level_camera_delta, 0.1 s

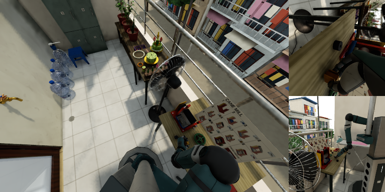R 342 877 51, 78 62 0, -12 15 98, 20, tips 15 29 124, 21 64 125, 4 63 124. Base. Head 125 61. Camera 895, 0 87 49, 100 0 0

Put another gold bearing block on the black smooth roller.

R501498500500500501485t502510498i499492498m500499500 B500500500 E500500
